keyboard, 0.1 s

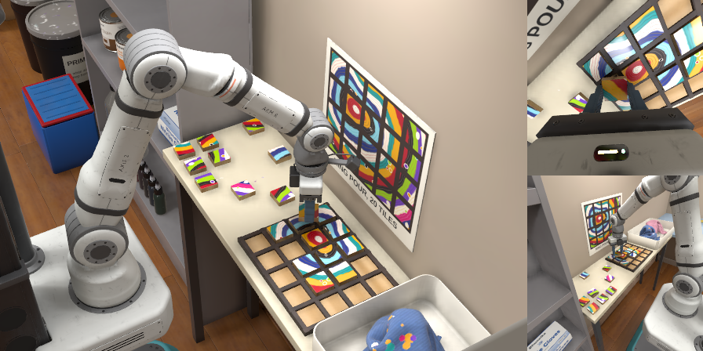R 96 1190 1187, 0 100 0, -5 0 -100, 43. Camera 2057, 0 68 74, 100 0 0

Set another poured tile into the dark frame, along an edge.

> d19 f1 s19 q5 x8
